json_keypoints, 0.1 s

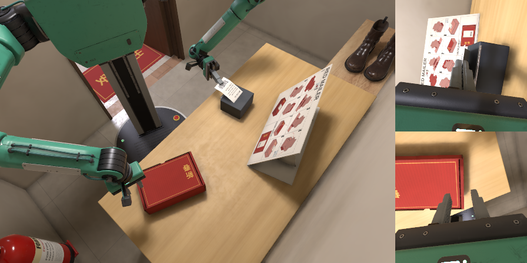R 594 -113 180, 0 -1 -100, 11 -99 1, 36. L 267 388 115, 99 8 -10, -10 -2 -99, 0. Base. Camera 952 31 994, -49 15 -86, 42 91 -8
{"right": {"points": [594.2, -111.8, 300.4, 591.0, -85.1, 180.2, 597.0, -140.4, 180.6]}, "left": {"points": [148.4, 378.3, 127.2, 266.3, 387.3, 104.6, 268.4, 387.8, 124.8]}, "base": [0.0, 0.0, 0.000]}

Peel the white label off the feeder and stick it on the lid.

{"right": {"points": [595.7, -109.1, 298.3, 592.8, -82.4, 178.1, 597.9, -137.8, 178.5]}, "left": {"points": [165.1, 349.1, 147.5, 283.3, 351.9, 124.5, 285.4, 352.2, 144.5]}, "base": [0.0, 0.1, 0.000]}
